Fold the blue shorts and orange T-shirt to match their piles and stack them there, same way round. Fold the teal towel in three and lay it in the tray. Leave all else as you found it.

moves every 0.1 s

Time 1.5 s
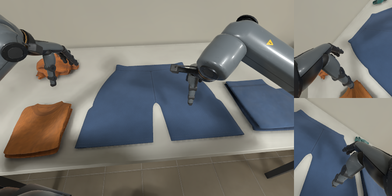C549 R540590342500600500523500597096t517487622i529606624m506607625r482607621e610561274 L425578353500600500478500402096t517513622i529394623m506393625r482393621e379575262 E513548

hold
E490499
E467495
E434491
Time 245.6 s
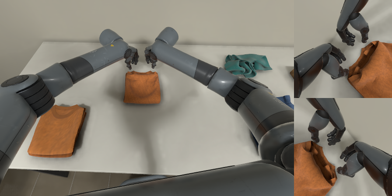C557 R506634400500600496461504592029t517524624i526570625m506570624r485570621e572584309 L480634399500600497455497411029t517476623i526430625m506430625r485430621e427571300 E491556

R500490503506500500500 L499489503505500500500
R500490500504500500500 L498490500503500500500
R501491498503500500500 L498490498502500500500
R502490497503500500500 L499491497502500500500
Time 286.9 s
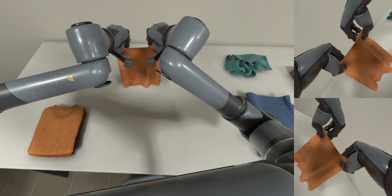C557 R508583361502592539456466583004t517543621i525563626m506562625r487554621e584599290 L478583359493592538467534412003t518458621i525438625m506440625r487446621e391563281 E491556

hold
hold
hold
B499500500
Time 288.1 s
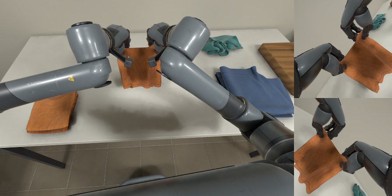C556 R508583361502592539456466583004t517543621i525563626m506563625r487554621e583599294 L478582359493592538467534412003t518458621i525438625m506440625r487446621e390563283 E491556

B450501481
R500500501 L498500501 B459501485
B472501490
B486500496
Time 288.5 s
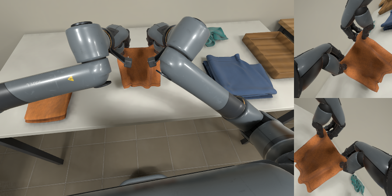C556 R508582362502592539456465583004t517543621i525563626m506563625r487554621e583599293 L478582359493592538467534412003t519458621i525438625m506440625r487446621e390563283 E491556

B497500504
B500500515
B500500530
R499498498500500500500 L498499498 B500500544
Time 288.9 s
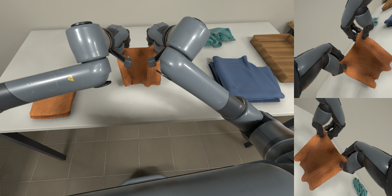C557 R508583361501592539456466583004t517543621i525563626m506563625r487554621e585599288 L478583359493592538467533412003t519458621i525438625m506440625r487446621e392563282 E491556

B500500555
L496500500 B500500563
B500500569
R500500501 B500500573
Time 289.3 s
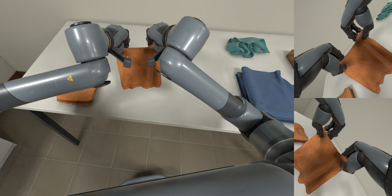C557 R508583361501592538456466583004t518543621i525563626m506562625r487554621e586599288 L478583359493592538467534412003t518458621i525438625m506440625r487446621e392563283 E491556

L499500499 B500500574
L498500498500499500500 B500500572
B500500566
L500500501 B500500558
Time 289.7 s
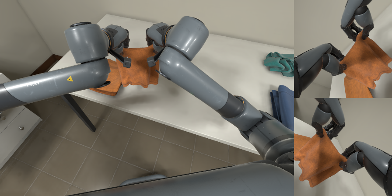C557 R508583361502592539456466583003t518543621i525563626m506562625r487554621e585599289 L478583359493592538467534412003t518458621i525438625m506440625r487446621e392563283 E491556

L501500501 B500500548
B500500536
R502499500 L501500500 B500500522
R503499500 B500500509
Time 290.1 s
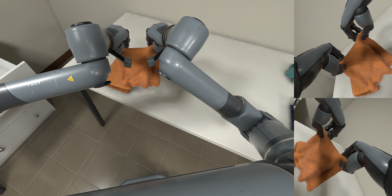C557 R508583361502592539456466583003t519543621i525563626m506562625r487554621e584599291 L478583359493592538467534412003t518459621i525438625m506440625r487446621e391563281 E491556

L502500501500501500500
hold
L499500500
hold
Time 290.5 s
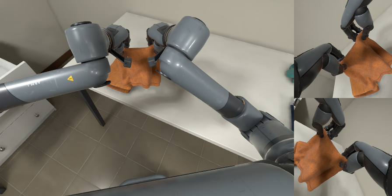C557 R508583361501592539456466583003t519543621i525563626m506562625r487554621e584599290 L478582359494592538466534412003t518459621i525438625m506440625r487446621e391563281 E491556

hold
hold
hold
R500500500 L500500500
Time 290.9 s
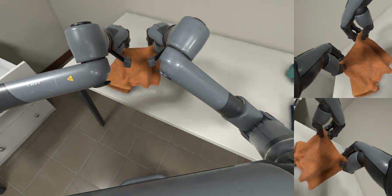C557 R508583361501592539456466583003t519543621i525563626m506562625r487554621e584599290 L478582359494592538466534412003t518459621i525438625m506440625r487446621e391563281 E491556

hold
hold
hold
hold
